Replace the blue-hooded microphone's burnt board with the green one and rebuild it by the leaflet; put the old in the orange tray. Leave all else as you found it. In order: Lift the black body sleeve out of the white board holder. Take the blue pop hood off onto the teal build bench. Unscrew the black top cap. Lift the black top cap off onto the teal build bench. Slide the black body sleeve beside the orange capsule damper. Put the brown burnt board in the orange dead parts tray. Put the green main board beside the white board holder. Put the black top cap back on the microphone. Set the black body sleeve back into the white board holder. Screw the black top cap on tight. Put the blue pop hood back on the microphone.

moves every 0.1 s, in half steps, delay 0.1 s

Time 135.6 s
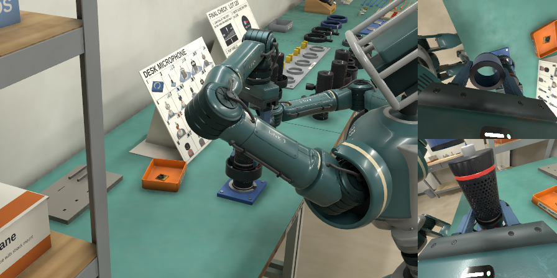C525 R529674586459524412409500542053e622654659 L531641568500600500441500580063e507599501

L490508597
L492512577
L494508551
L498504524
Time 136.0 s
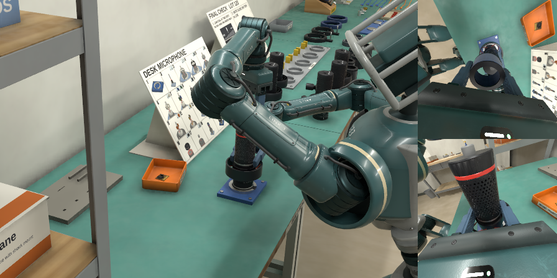C525 R529674586459524412409500542053e622654659 L529641585500600499441501581063e508599514

hold
hold
hold
hold
L500508500
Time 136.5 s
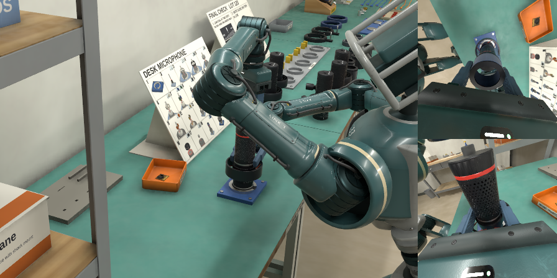C525 R529674586459524412409500542053e622654659 L529642588500600500441500580063e509599516

L500516502
L500522502e498502500
L500522502
L500518500
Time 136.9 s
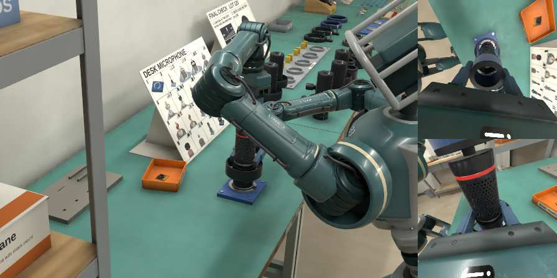C525 R529674586459524412409500542053e622654659 L529645588500600500441500580063e508599517

L500516500
hold
hold
hold
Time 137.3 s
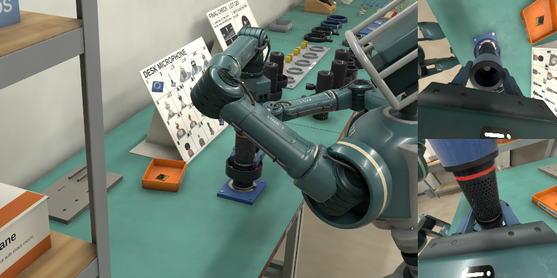C525 R529674586459524412409500542053e622654659 L529648588500600500441500580063e508600517

L500510500
L500524500
L500536498
L500540498
L500532500
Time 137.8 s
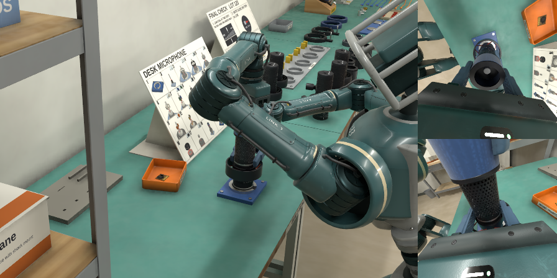C525 R529674586459524412409500542053e622654659 L529653588500600500441500580063e506603517

L500522502
L500516500
L500514500
L500516498
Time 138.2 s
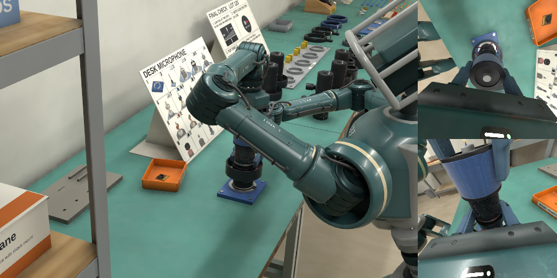C525 R529674586459524412409500542053e622654659 L529657588500600500441500580063e505604517

L500520498
L500518500
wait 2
L500514500
L500508500
L500504500
L500498500
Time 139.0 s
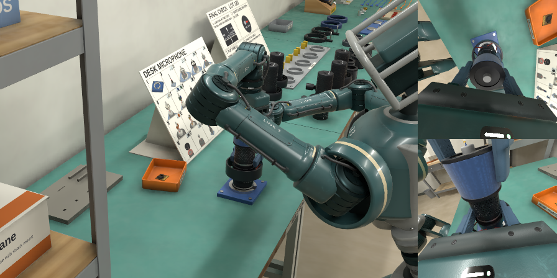C525 R529674586459524412409500542053e622654659 L529657588500600500440500580063e505604517

hold
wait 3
R500500498500500500514 L500498500500500500522
R500500498500500500509
R500502500
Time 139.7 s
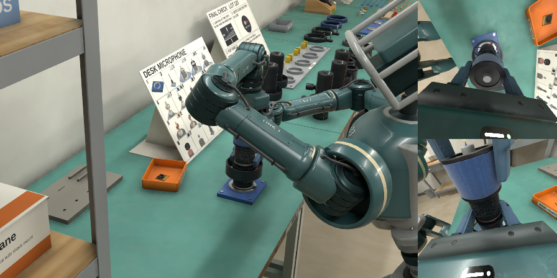C525 R529674585459524412409500542063e622654659 L529657588500600500440500580074e505604517

hold
R500500502 L500498500
R502494506 L500484500e508488497
R507486513 L500464498
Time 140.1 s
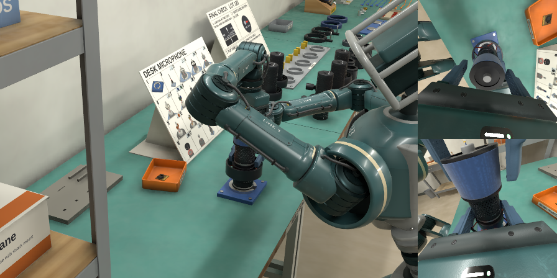C525 R529674586459524412409500542062e622654659 L529657588500600500440500580085e506603517

R517482533 L502442494
R524482554e537484513 L501430484
R530480568 L503438460
R532480570 L506454431
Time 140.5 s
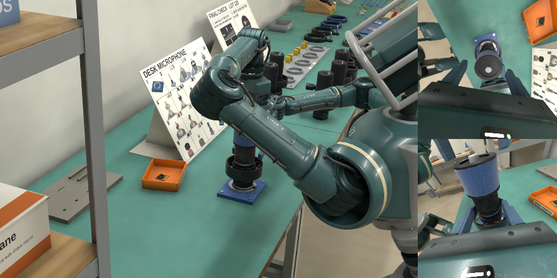C525 R532671592459524412409500542062e627652661 L529646587500600500440500580085e508600515

R527486556 L507470409
R517490539 L506478403
R508494519 L506486421e498504430
L504492450e502500454
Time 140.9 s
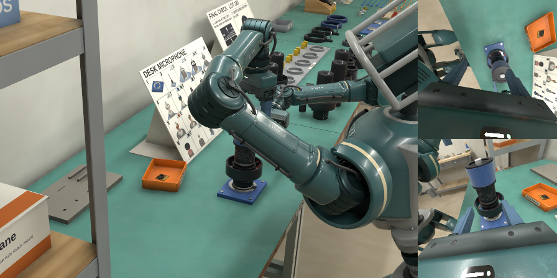C525 R538667604459524412409500542062e634650662 L530638569500600501441499580085e506599499

R500500502 L502496476
hold
hold
hold
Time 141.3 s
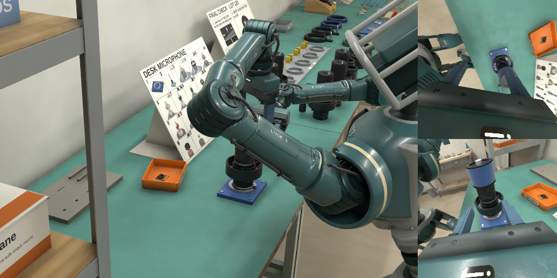C525 R538667605459524412409500542062e635650663 L531637562500600500441500580085e507599493

hold
hold
hold
hold
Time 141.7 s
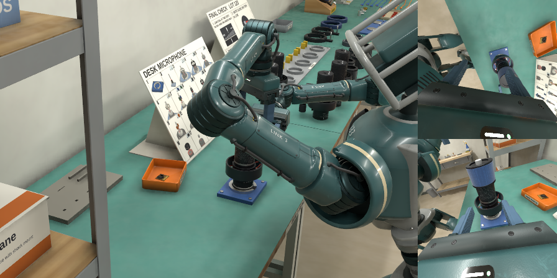C525 R538667605459524412409500542062e635650663 L531637562500600500441500580085e507599493

hold
hold
hold
hold
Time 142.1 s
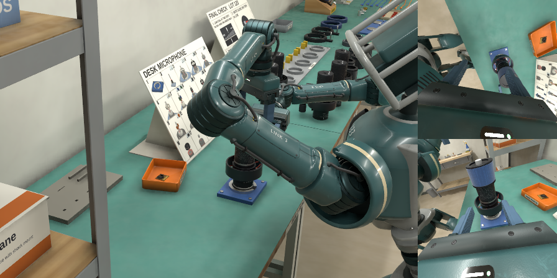C525 R538667605459524412409500542062e635650663 L531637562500600500441500580085e507599493

done
